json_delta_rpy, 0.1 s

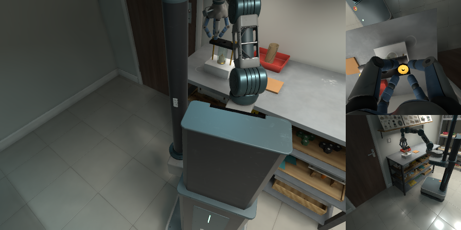R 618 194 1078, 0 0 -100, 96 28 0, 39, tips 0 -29 157, 29 0 157, 0 29 157, -29 0 157. Base. Camera -452 12 1564, 63 28 -73, 36 -93 -5

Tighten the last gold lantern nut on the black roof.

{"arm": {"rotation": {"roll": 0.0, "pitch": 0.0, "yaw": 12.3}}}
